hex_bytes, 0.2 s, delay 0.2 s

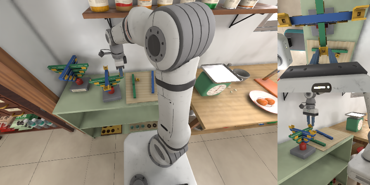R -119 407 492, -1 100 1, -25 -1 97, 29. Base. Camera 610, 0 78 62, 100 0 0

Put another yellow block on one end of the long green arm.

8077F6805800800800A51800800800
